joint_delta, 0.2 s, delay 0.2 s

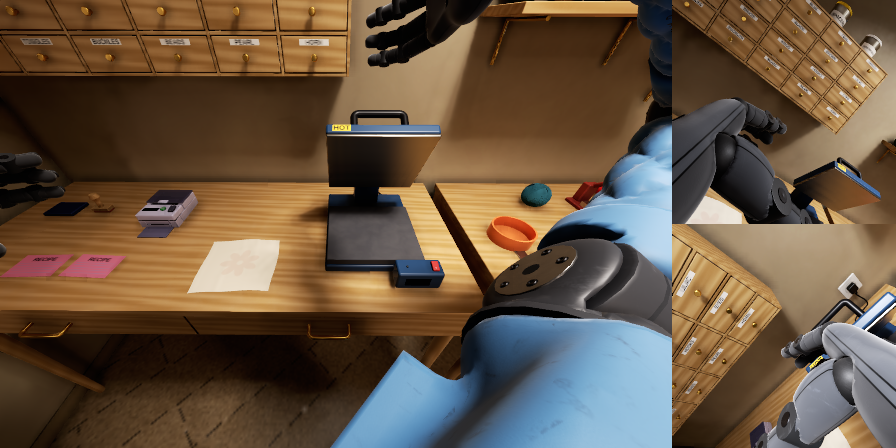R joints 38 105 36 139 -92 87 -15, 400 -344 518, 89 41 -18, 32 -87 -38, 96, tips 17 -13 122, 29 106 124, 6 107 125, -18 107 121. L joints 56 22 -18 109 90 -60 52, 522 35 366, -34 -93 -15, -91 36 -18, 96, tips 17 13 122, 29 -106 124, 6 -107 125, -18 -107 121. Torso joints 252. Camera 159 -61 502, 54 -54 -65, -70 -71 0

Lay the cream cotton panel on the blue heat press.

R498420467527504514450475t500517502i498481501m500482500r502483500 L500500500499500500500500
